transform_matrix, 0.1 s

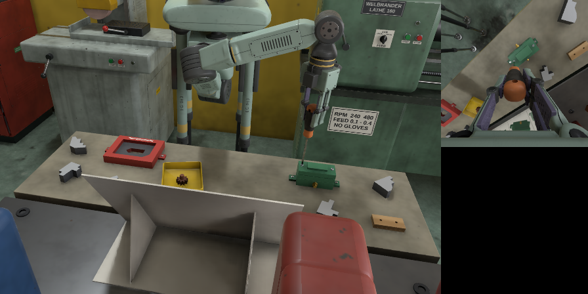R 613 272 1126, 0 0 -100, 77 64 0, 31. Base. Camera 1521 4 1594, -84 2 -54, 0 100 3
matrix: -0.642 0.766 -0.001 0.613 0.766 0.642 -0.002 0.272 -0.001 -0.002 -1.000 1.126; gripper: 0.031
base: 0.000 0.000 0.000

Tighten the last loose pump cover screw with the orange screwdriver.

matrix: -0.153 0.988 -0.002 0.613 0.988 0.153 -0.002 0.271 -0.001 -0.002 -1.000 1.123; gripper: 0.022
